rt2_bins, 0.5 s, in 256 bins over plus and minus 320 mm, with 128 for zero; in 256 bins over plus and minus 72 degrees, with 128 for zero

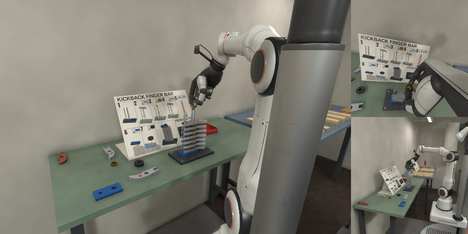R 496 -149 238, -5 34 -94, 93 -33 -17, 9, tips 24 45 155, 25 87 156, 9 64 89, -15 61 79, -32 60 72. Base. Camera -156 380 451, 79 -53 -30, -55 -84 2

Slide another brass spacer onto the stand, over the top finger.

0 128 128 115 128 128 128 255 128 126 129 128 130 129 128 128 128 128 128 128 128 128 128 128 128 128
